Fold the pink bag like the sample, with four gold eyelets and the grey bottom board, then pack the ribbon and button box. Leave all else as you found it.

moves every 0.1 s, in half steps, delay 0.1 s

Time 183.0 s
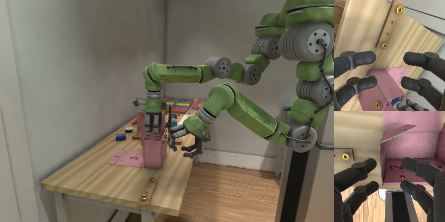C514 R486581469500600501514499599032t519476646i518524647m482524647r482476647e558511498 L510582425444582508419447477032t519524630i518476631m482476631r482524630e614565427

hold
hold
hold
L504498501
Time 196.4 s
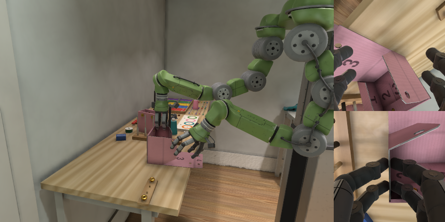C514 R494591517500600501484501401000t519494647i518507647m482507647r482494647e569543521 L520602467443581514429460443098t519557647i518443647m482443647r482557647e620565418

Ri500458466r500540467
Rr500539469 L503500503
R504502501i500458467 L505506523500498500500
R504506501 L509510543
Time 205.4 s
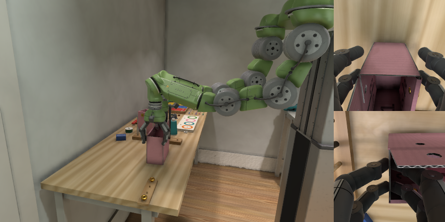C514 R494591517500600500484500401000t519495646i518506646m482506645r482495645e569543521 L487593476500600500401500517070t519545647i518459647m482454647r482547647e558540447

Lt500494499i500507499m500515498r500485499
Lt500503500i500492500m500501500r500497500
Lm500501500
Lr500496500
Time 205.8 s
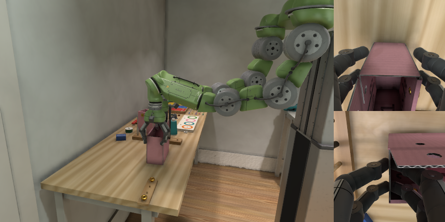C514 R494591517500600500484500401000t519495646i518506646m482506645r482495645e569543521 L487593476500600500401500517064t519541646i518462646m482454646r482548647e558540447

Rt500522487i500466478m500468478r500532478 Lt500502500m500503500r500495500
Rt500508496i500487494m500488494r500512494 Li500499500r500494500
Rt500499500i500500501m500501500r500500501 Lm500504500r500493500
Rt500499500i500501500r500499500
Rt500499500i500501500m500501500r500499500 Lr500492500
Rt500498500i500501499m500501500r500499499 Lm500505500
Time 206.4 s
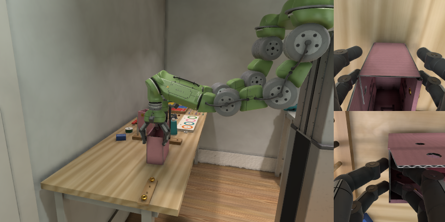C514 R494591517500600500484500401000t519493646i518508647m482508646r482493647e570543521 L487593476500600500401500517073t519544647i518456647m482454646r482548646e558540447

Rt500494500i500506500m500505500r500495500 Lr500491500
Rt500488500i500513499m500513500r500487500 Lm500506500
Rm500511500 Lr500491500
Ri500507500r500492500 Lm500507500r500490500
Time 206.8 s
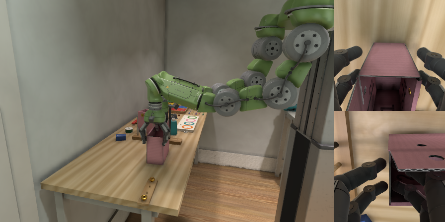C514 R494592517500600500484500401011t519487646i518514647m482513646r482488646e570544521 L487593476500600500401500517073t519544647i518456647m482453646r482547646e558540447

hold
Lr500489500
R503496499i500499500 Lm500508500
R503484499 Lr500489500
R502472501 Lm500509500
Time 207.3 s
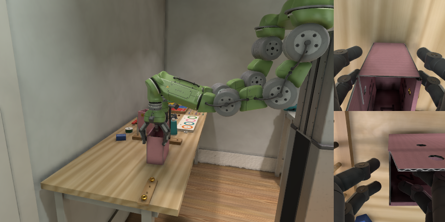C514 R494592517500600500484500401024t519480646i518521647m482520646r482480646e570544521 L487593476500600500401500517073t519544647i518456647m482453646r482546646e558540447

R502464501500496500500 Lr500488500
R503462499500490500500
R501462498500482500500 Lm500510500
R501462498500476500500 Lr500487500
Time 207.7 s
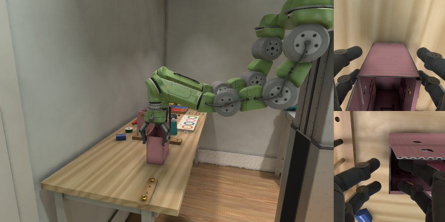C514 R494585517500600500487500401024t519480646i518520646m482520646r482480646e569541521 L487593476500600500401500517073t519544647i518456647m482453646r482546646e558540447

R501466498500478500500 Lm500511500
R501472498500480500500
R503476497500480500500 Lm500512500
R505480497502478501500 Lr500486499
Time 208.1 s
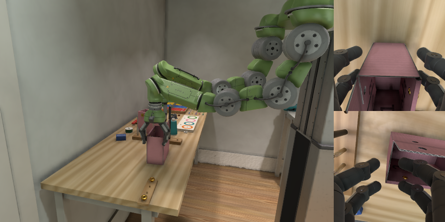C514 R493579516500600500503500400024t519480646i518520646m482520646r482480646e568538520 L487593476500600500401500517073t519544647i518456647m482453646r482546647e558540447

R508484496501478503500
R508484494501476503500e507490498 Lm500513500e497502501
R511486493503474503500e511486497 Le497504501
R511486493503472505500 Lr500485499
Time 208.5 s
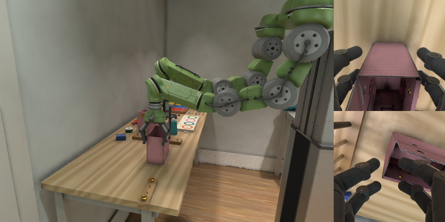C514 R494575516498600501520501402024t519480646i518520646m482520646r482480646e569536520 L487593476500600500401500517073t519544647i518456647m482453647r482546647e558540447

R515490492503470505500 Lm500514499
R515488492504468506500 Lm500515499
R518490491506466506500
R518492489506464506500
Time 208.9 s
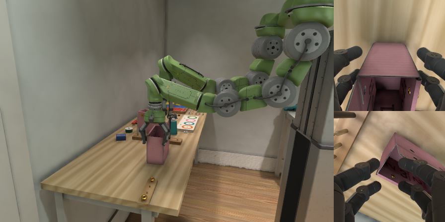C514 R496573514494600503541505409024t519480646i518520646m482520646r482480646e573537519 L487593476500600500401500517073t519544647i518456647m482453647r482546647e558541447

R521494488506462506500 Lm500516499r500484499
R520494490504462508500
R520496490504464508500
R518498489506466506500 Lm500517499
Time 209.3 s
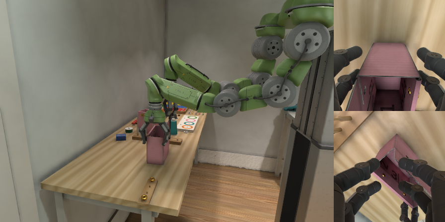C514 R500571512488599504563511424024t519480646i518520646m482520646r482480646e578541518 L487593476500600500401500517073t519544647i518456647m482454647r482546647e558541447

R518498489506470506500 Lr500483499
R518498491506472506500
R516500490504472506500 Lm500518499
R515502492504474506500
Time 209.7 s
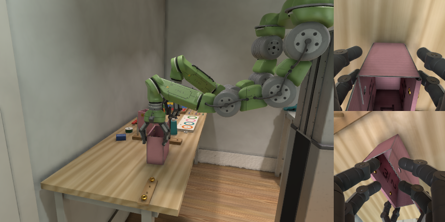C514 R503571510481598505578518441024t519480646i518520646m482520646r482480646e582546517 L487593476500600500401500517073t519544647i518456647m482454647r482546647e558541447

R515502494506476506500 Lr500482499
R515502494506478506500
R513502492504480506500 Lm500519499
R513504494504482506500
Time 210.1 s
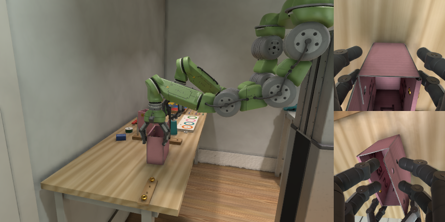C514 R506572509476597505587524457024t519480646i518520646m482520646r482480646e587550517 L487593476500600500401500517073t519544647i518456647m482454647r482546647e558541447

R513506494506480506500
R515508492508478507500 Lm500519498r500481498
R518508491510476509500 Lm500520498
R516508490508478509500
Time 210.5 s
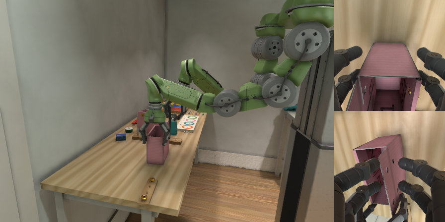C514 R508573507471595506591530472024t519480646i518520646m482520646r482480646e591554517 L487593476500600500401500517073t519544647i518456647m482454647r482546647e558541447

R510506495505486504500 Lr500480498
Re512490502
R503498499 Lm500521498
hold
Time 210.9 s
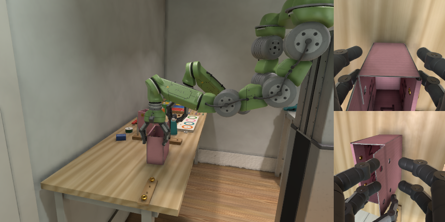C514 R510574506467594506593534483024t519480646i518520646m482520646r482480646e594556517 L487593476500600500401500517073t519544647i518456647m482454647r482546646e558541447

Lr500479498
hold
Lm500522498
hold
R501500498
Lr500478498
Lm500523497
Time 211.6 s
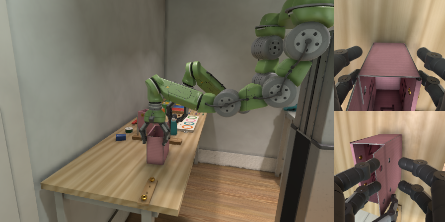C514 R510574506467594506593534483024t519480646i518520646m482520646r482480646e595556517 L487593476500600500401500517073t519544647i518456647m482454647r482546646e558541447

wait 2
R499504502
R497510503499498502500 Lr500477497
R497512503 Lm500524497
R495510503
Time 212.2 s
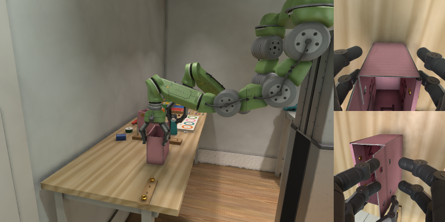C514 R509576506466594506592534483024t519480646i518520646m482520646r482480646e595556517 L487593476500600500401500517073t519544647i518456647m482454646r482546646e558541447

R491508503 Lr500476497
R484506503
R480506502
R480508502r500499501 Lm500525497
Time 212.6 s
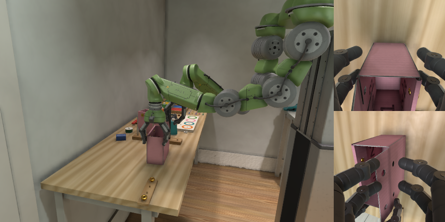C514 R506577507466594506592534483024t519480646i518520646m482520646r482481646e594557517 L487593476500600500401500517073t519544647i518456647m482454646r482546646e558541447

R482512503
R484514503 Lr500475497
R484516503r500498502
R487520502t500500501r500498502
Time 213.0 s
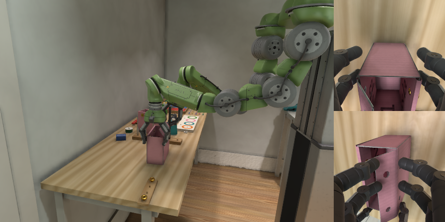C514 R502580507466594506592535484024t519480646i518520646m482520646r482481646e591557517 L487593476500600500401500517073t519544647i518456647m482454646r482546646e558541447

R493524502r500497502 Lm500526497
R500526500501500498500 Lr500474497
R502526501499500489500
R500526500496500480500
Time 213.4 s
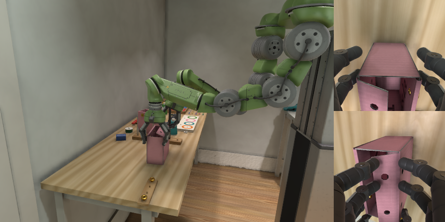C514 R501584508467594506593533483024t519480647i518520646m482520646r482478648e590557517 L487593476500600500401500517073t519544647i518456647m482454646r482546646e558541447

R496524501495500471500r500502499
R496522501496500467500
R496516501494500466500r500503498 Lm500527496
R496514501494500466500t500500499r500503499 Lr500473496
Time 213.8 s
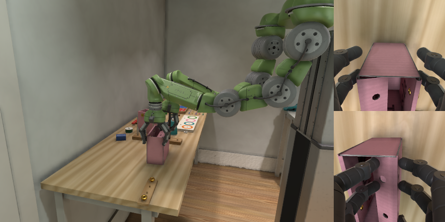C514 R500589508488599502598513483024t519480647i518520646m482520646r482478647e582553517 L487593476500600500401500517073t519544647i518456647m482454646r482546646e558541447

R496512501495500465500
R497510501495500465500
R500506500495500477500
Rm500499500 Lm500528496r500472496
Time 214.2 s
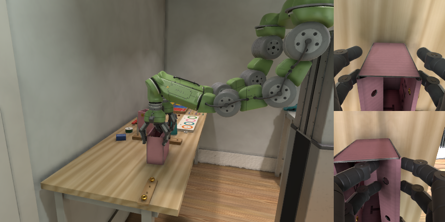C514 R500591508512599498598488482024t519480646i518520647m482521646r482480646e569542518 L487593476500600500401500517073t519544647i518456647m482454646r482546646e558541447

Rt500502499i500495498m500496499r500504499
Rt500505499i500491498m500492498r500508498
R504502499t500506498i500491497r500509497
R504506499500498494500t500506498i500491497m500491497r500511496
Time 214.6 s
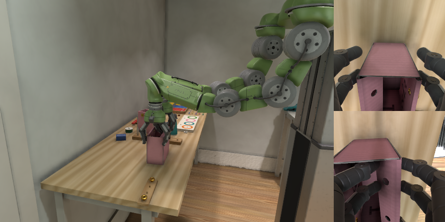C514 R500592508513599497598486482022t519481646i518519646m482519646r482480646e568541518 L487593476500600500401500517073t519544647i518456647m482454646r482546646e558541447

R507508498499498489500t500506498i500490497m500491497r500512496 Lm500529496
R509510499t500507498i500490497m500491497r500513495 Lr500471496
R511510499t500507498i500490497m500491497r500513495
R511508499499500504500t500506498i500490497m500492497r500513495
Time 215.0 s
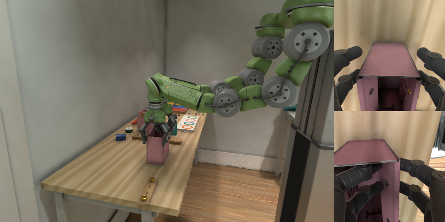C514 R501594508518598497597481483014t519485645i518515645m482515644r482485645e566540518 L487593476500600500401500517073t519544647i518456647m482454646r482545646e558541447

R507504498500500506500t500505498i500491497m500492497
R504502499503500511500t500507498i500489497m500490498r500512496 Lm500530495
R504500499502500513500t500507498i500489496m500490497r500512495
R504500499501500515500t500507498i500489496m500490497r500512495 Lr500470496
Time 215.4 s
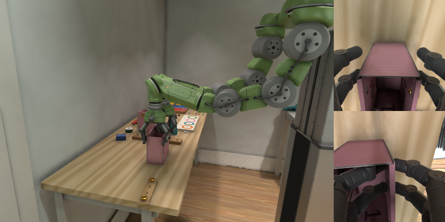C514 R502595507512599498598487483003t519490643i518509643m482509643r482491643e569543518 L487593476500600500401500516073t519544647i518456647m482454646r482546646e558541447

R504500499502500513500t500507497i500489495m500489496r500513494 L502500501500500500500
R504500499504500514500t500508497i500488495m500488495r500514494
R503500499502500513500t500509496i500487495m500487495r500516493
R503500499501500509500t500510496i500486494m500486494r500517492 Lm500531495
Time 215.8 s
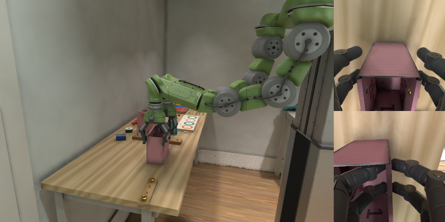C514 R502595507502600500598498483001t519491644i518508643m482508643r482491644e575548517 L487593476500600500401500516073t519544647i518456647m482454646r482546646e558541447

Rt500511495i500485493m500485493r500518491 Lr500469496
Rt500512494i500484492m500484492r500519489
Rt500512493i500483491m500483491r500520488
Rt500513493i500482491m500482491r500521488 Lt500503500i500497500m500528496r500472496
R502502501t500514492i500481490m500481490r500522487 Lt500509500i500491500m500523498r500477498
R502504501 Lt500514500i500486500m500516501r500485501
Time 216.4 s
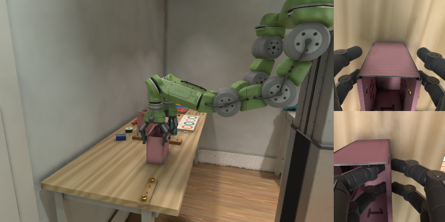C514 R502595507500600500598500483001t519491644i518508643m482508643r482492644e577549517 L487593476500600500401500516074t519545647i518455647m482454646r482546647e558541447

Lt500513500i500487500m500511502r500489502
L503500497m500508503r500492503
L500498481m500506502r500494502
L497498463498500499500m500503501r500496501
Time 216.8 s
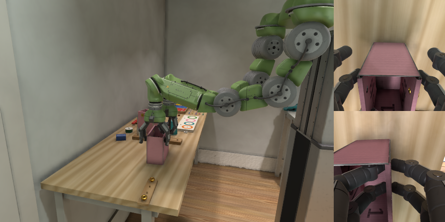C514 R502595507500600500598500483000t519491643i518508643m482508643r482492643e577549517 L487593476500600500401500516103t519560647i518441647m482454648r482547648e558541447

L495496452493502502500m500500501r500499500
L498496449486506504500m500497500r500501500
L502498448477510507500m500489498r500510499
L503502446468512508500m500487497r500513498
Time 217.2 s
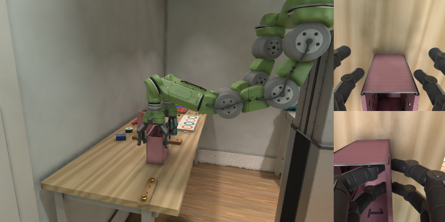C514 R502595507500600500599500483000t519491643i518508643m482508643r482492643e577549517 L486593467499600496402499518104t519560647i518440647m482454650r482546649e559542444

L503508446465512510500m500489497r500511497
L502518442465514511500r500507498
L502526435465514511500
L502532431465514510500
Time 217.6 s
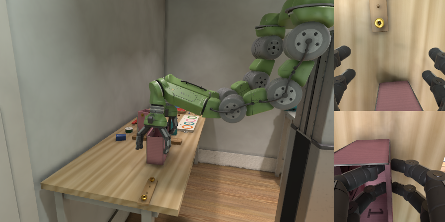C514 R502595507500600500599500483000t519491643i518508643m482508643r482492643e577549517 L486595455490596473404498528105t519560647i518440647m482441647r482559647e563547444

L500538429465514510500m500499500
L500540429465512510500
L499532441470510509500
L500524456479508508500
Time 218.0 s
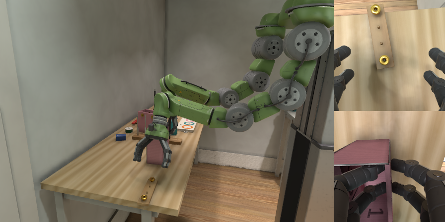C514 R502595507500600500599500483000t519491643i518508643m482508643r482492643e577549517 L486602439480585452407499537105t519561647i518440647m482440646r482560647e570554441

L502512475487506506500
L503504491
hold
hold
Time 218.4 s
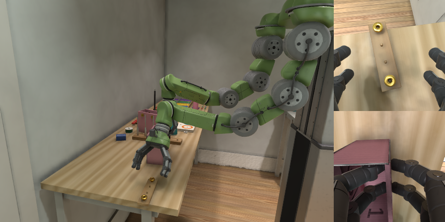C514 R502595507500600500599500483000t519491643i518508643m482508643r482492643e577549517 L485605433475579444409500541105t519561647i518440647m482439646r482560647e573557440

Lt500501500i500499500m500499500r500501500
Lt500504501i500495501m500496501r500504501
Lt500509501i500491501m500491501r500509501
Lt500511500i500489500m500489500r500511500
Lt500509499i500491499m500491499r500509499
hold
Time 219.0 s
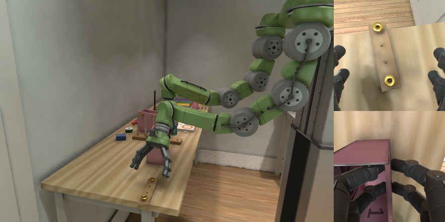C514 R502595507500600500599500483000t519491643i518508643m482508643r482492643e577549517 L485605433475579444409500541123t519570647i518431647m482430647r482569647e573557440

hold
hold
hold
L500502500t500493500i500506500m500506500r500494500
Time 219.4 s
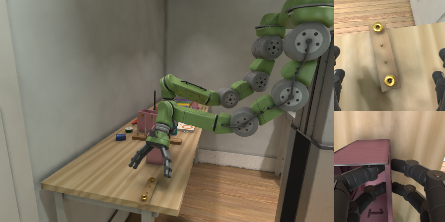C514 R502595507500600500599500483000t519491643i518508643m482508643r482492643e577549517 L485605433475579444409500541126t519574646i518426646m482426646r482574647e573557440

L500506500t500487500i500512500m500512500r500489500
L502508501t500488500i500512500m500512500r500488500
L502508501t500491500i500511500m500512500r500489500
Rt500515492i500482492m500482491r500523487 L501506503t500494500i500511500m500512500r500489500
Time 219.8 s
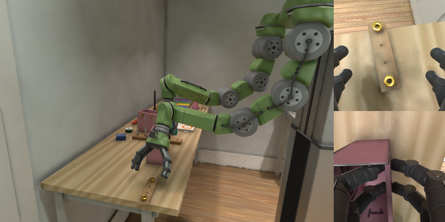C514 R502595507500600500599500483000t519491643i518508643m482508643r482492643e577549517 L485606433475579444409500541108t519562647i518438647m482438647r482562647e573557440

L501506503t500495500i500511500m500512500r500489500
L502506501t500495500i500511500m500512500r500489500
L500506500t500494500i500511498m500512496r500489498
L500506500t500492500i500512493m500512491r500489493
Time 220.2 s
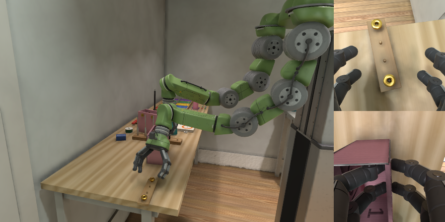C514 R502595507500600500599500483000t519491643i518508643m482508643r482492643e577549517 L485608433475579444409500541088t519555647i518451647m482453647r482549647e573557440

L500506500t500491500i500512488m500513486r500488488
L500508500t500491497i500512486m500511488r500488486
L502510501t500491493i500511490m500510492r500489490
L502510501t500491490i500510495m500509497r500489495
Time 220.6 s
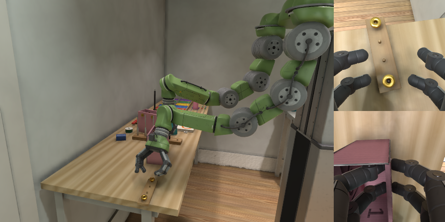C514 R502595507500600500599500483000t519491643i518508643m482508643r482492643e577549517 L485610433475579444409500541060t519543645i518468633m482469632r482532633e572557440

L501510503t500489487i500508499m500503499
L499510502501500498500t500489491m500504500
L502510501t500491494
L502510501t500494498
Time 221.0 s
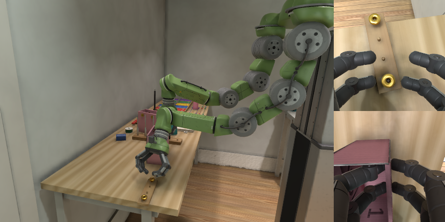C514 R502595507500600500599500483000t519491643i518508643m482508643r482492643e577549517 L484612434475579444409501541037t519529632i518477631m482475631r482524631e572557440

L502510501t500495499
L502514501t500502501i500503499m500504499r500496499
L503518499t500498500i500500499m500501500r500499500
L503512499i500499500
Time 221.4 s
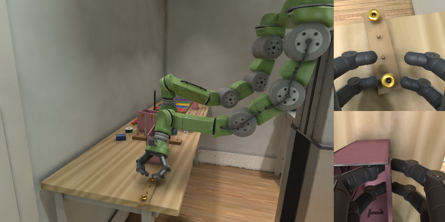C514 R502595507500600500599500483000t519491643i518508643m482508643r482492643e577549517 L485615434476579444409501541032t519526631i518478630m482478630r482522630e572557440

L500504500m500498500
Lm500499500r500501500
hold
Lt500497500i500503500m500503500r500497500
Lt500495500i500508500m500505500r500495500
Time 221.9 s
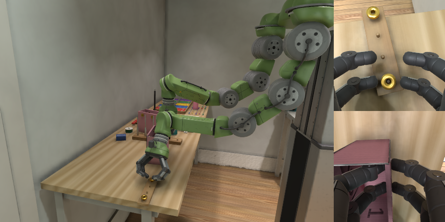C514 R502595507500600500599500483000t519491643i518508643m482508643r482492643e577549517 L485616434475579444409501541031t519523630i518477631m482477630r482523630e571558440

Lt500495500i500505500
Li500505500m500505500r500495500
Lt500498500i500505500m500505500r500495500
Lt500498500m500505500r500495500
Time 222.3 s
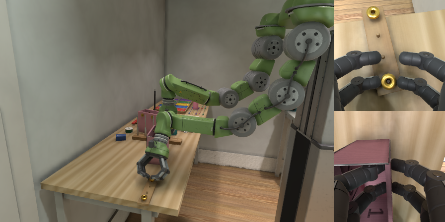C514 R502595507500600500599500483000t519491643i518508643m482508643r482492643e577549517 L485616434475579444409501541020t519518630i518482631m482482630r482518630e572558440

Lt500497500r500497500
Lt500496500m500500499r500500499
Lt500500499i500502498m500503498r500497498
Lt500499498i500505497m500506497r500494497
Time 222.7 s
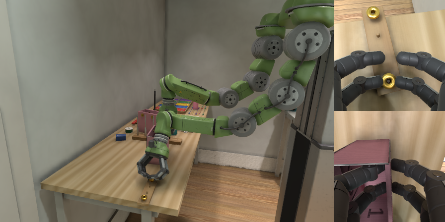C514 R502595507500600500598500483000t519491643i518508643m482508643r482492643e577549517 L485616434475579444409501541012t519515631i518487631m482484631r482516631e572558440

L502496501t500498498i500508496m500509496r500491496
L502488501
L502480501t500498499
L500476500i500501500
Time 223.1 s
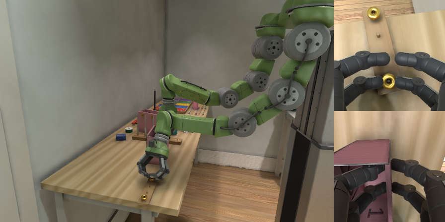C514 R502595507500600500599500483000t519491643i518508643m482508643r482492643e577549517 L485616434475579444409501541004t519513628i518494627m482485631r482515631e572558440

L503474499
L506472502504496501500
L511470504509492503500t500501503i500492504m500503500r500497500
L513470504512488502500
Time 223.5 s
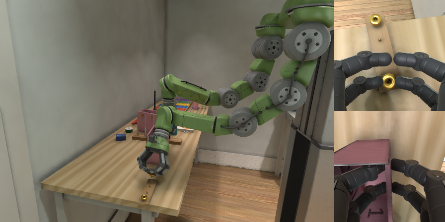C514 R502595507500600500599500483000t519491643i518508643m482508643r482492643e577549517 L485610434476580445409500540002t519512628i518495627m482485631r482515631e572557440

L517474506514486502500m500504500r500496500
L518478508516484503500m500504499r500496499
L522480509520480504500m500505498
L526482511524478504500r500495498
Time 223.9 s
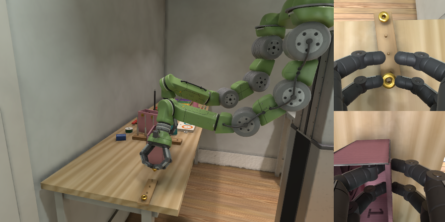C514 R502595507500600500599500483000t519491643i518508643m482508643r482492643e577549517 L488605435479585452405494531010t519513631i518487631m482485632r482515632e574557439

L530482512526476504500r500495497
L530484512526474504500m500506497r500494497
L530486512526474504500
L527486513524476504500r500494496
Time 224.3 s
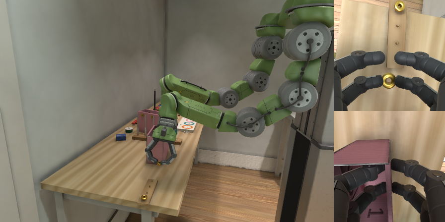C514 R502595507500600500598500483000t519491643i518508643m482508643r482492643e577549517 L494602438483592464402486512010t519513631i518487631m482485632r482515632e577556436

Rt500516491m500482492r500523486 L525488513522478503500m500507496r500493496
L523488512522480503500
L524490510522480503500r500493496
L524490510520480502500m500508495r500492495
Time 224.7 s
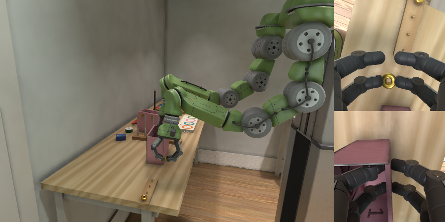C514 R502595507500600500598500483000t519492643i518508643m482508643r482492643e577549517 L500599441485596478402483493010t519513631i518487631m482485632r482515632e582556434

L523490512520480502500
L521490513522480505500m500509495e516508490
L519492513522480505500m500509495r500491495e518510491
L518492515520480502500m500510495e518506491
